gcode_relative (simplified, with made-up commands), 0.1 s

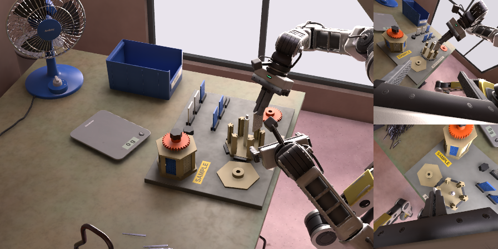R 386 -192 892, 41 28 -87, 57 -82 0, 3. L 407 69 987, -4 -87 -50, -98 -7 21, 110. Base. Camera 774 1217 2006, -10 -77 -63, -99 13 -1

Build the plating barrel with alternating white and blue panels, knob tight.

T1 G91 G1 X-0.4 Y0.0 Z-3.6 A0.0 B0.0 C0.0 S0.3
